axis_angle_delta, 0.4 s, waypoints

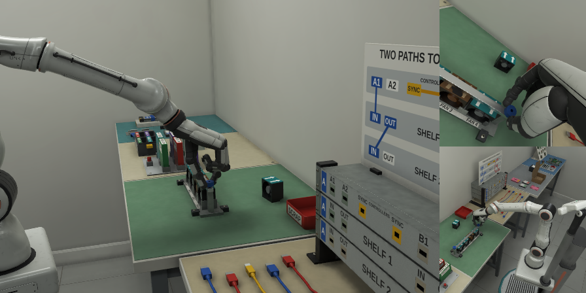R 618 -86 103, 4 -1 -100, 98 -21 4, 2, tips 9 48 176, 34 81 177, 9 63 108, -13 56 96, -30 57 85. Base. Camera 120 -1240 530, 41 88 -25, 90 -43 -4

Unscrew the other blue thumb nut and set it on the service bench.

position: 0.0 -0.1 0.0; rotation: -0.86 -0.17 0.49 0.1; gripper: 0.1; thumb: -0.7 0.1 0.0; index: 0.7 0.0 0.0; middle: 0.0 0.0 0.0; ring: 0.0 0.0 -0.1; little: 0.0 0.0 0.0
base: 0.0 0.0 0.0
